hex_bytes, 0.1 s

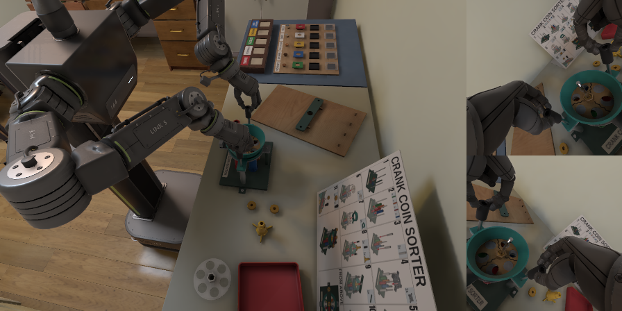R -41 544 426, 0 100 0, 100 0 -1, 12, tips 13 27 104, 20 51 105, 5 52 105, -8 34 48, -17 33 44. L -11 544 584, 0 100 0, -94 0 35, 11, tips 13 -27 104, 20 -51 105, 5 -51 105, -9 -34 48, -18 -34 44. Base. Camera 1556, -8 80 59, 99 10 0

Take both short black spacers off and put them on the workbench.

7B585A80E800800800FFF8008008008008008008008008008008008008008008007A97D981E800800800FFF8008008008008008008008008008008008007FC7F47F5800800800
